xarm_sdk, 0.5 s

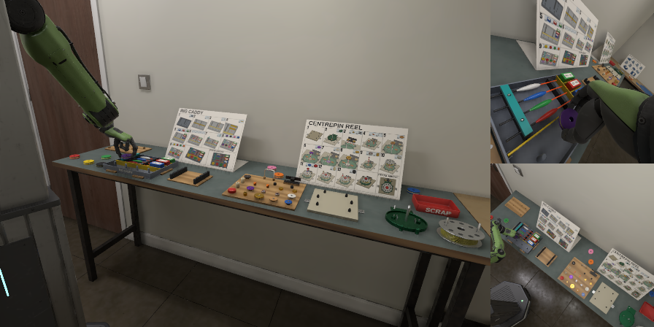R 352 -516 75, -3 -4 -100, -68 -73 5, 40, tips 15 19 124, 24 74 125, 6 75 125, -10 44 55. Base. Camera -863 -10 455, 63 -71 -32, -74 -67 3
arm.set_servo_cartesian([352.3, -516.4, 74.7, 177.3, -0.3, -43.2])
arm.set_gripper_position(355)
arm.move_thumb(15.2, 19.2, 124.4)
arm.move_index(23.8, 73.8, 125.2)
arm.move_middle(6.0, 74.8, 125.3)
arm.move_ring(-10.4, 43.6, 55.2)
base.move(0.0, 0.0, 0.0)

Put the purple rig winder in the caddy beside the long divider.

arm.set_servo_cartesian([351.0, -516.7, 75.5, 177.3, -0.3, -43.2])
arm.set_gripper_position(223)
arm.move_thumb(17.0, 37.2, 121.2)
arm.move_index(22.8, 64.8, 123.5)
arm.move_middle(6.3, 65.6, 122.4)
arm.move_ring(-10.4, 43.7, 55.2)
base.move(0.3, 0.0, 6.5)
